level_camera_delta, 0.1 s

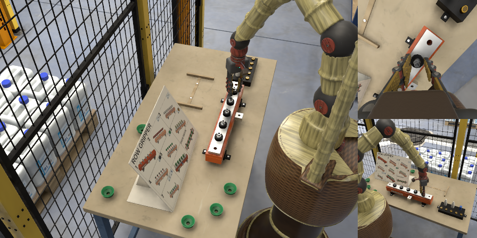R 234 1204 1345, 0 100 1, 95 0 32, 33. Base. Camera 2136, -2 72 69, 100 2 0

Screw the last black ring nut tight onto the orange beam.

R499500500500508500489 B500500500
